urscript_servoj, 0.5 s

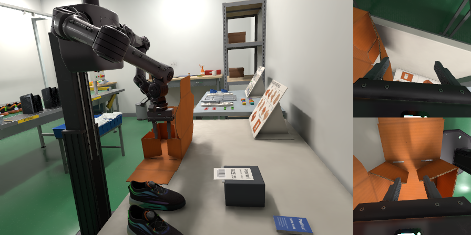R joints 69 31 -104 102 -68 -23 67, 370 -96 904, 1 0 -100, -100 -2 -1, 49. L joints 8 88 -91 125 37 -22 78, 287 296 917, 64 -17 -75, -2 97 -24, 100. Torso joints 884. Base. Camera 674 -1042 1224, -24 94 -23, 97 23 -7
servoj([1.2060, 0.5491, -1.8164, 1.7844, -1.1919, -0.4005, 1.1748]) # right
rq_move(142) # right
servoj([0.1408, 1.5279, -1.5958, 2.1856, 0.6394, -0.3755, 1.3641]) # left
rq_move(24) # left
set_torso([0.884])
set_base([0.000, 0.000, 0.0000])

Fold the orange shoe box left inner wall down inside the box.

servoj([1.1973, 0.5477, -1.8231, 1.7715, -1.1836, -0.4013, 1.1673]) # right
rq_move(139) # right
servoj([0.3612, 1.4661, -1.3551, 2.4173, -0.2004, -0.6598, 1.8607]) # left
set_base([0.000, 0.000, -0.0006])
